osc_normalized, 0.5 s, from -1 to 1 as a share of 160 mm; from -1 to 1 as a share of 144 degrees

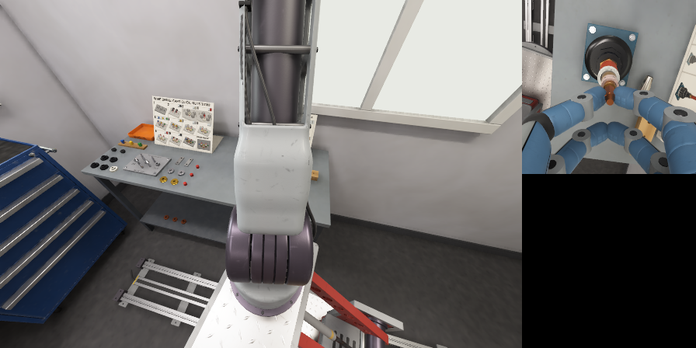R 365 -432 1052, 1 -1 -100, 37 -93 1, 3, tips 19 -8 146, 18 11 147, -18 4 146, -18 -7 146. Base. Camera 160 117 1518, 28 -63 -72, -91 -41 0

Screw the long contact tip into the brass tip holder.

[0.039, 0.117, -0.002, 0.002, -0.002, -0.439, 1.00, 0.000, 0.000, 0.000, 0.000, 0.000, 0.000, 0.000, 0.000, 0.000, 0.000, 0.000, 0.000, 0.000, 0.000, 0.000]
